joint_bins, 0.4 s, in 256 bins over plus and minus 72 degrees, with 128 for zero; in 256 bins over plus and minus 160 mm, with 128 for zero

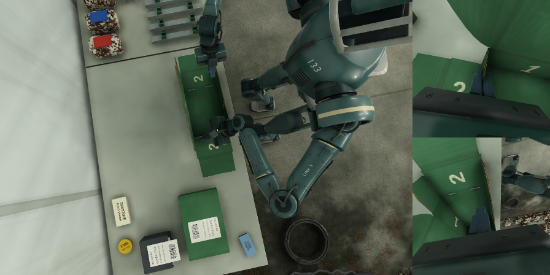R joints 99 37 -100 110 -74 64 -27, 411 -48 932, -4 37 -93, -99 -10 0, 0. L joints 77 53 -99 128 -154 78 -88, 476 195 859, 70 7 -71, 10 -100 0, 2. Torso joints 340. Base. Camera 480 335 1822, -2 -14 -99, -99 11 0

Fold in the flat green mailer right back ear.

111 141 139 101 149 131 77 0 128 128 128 128 128 128 128 0 128 128 128 128
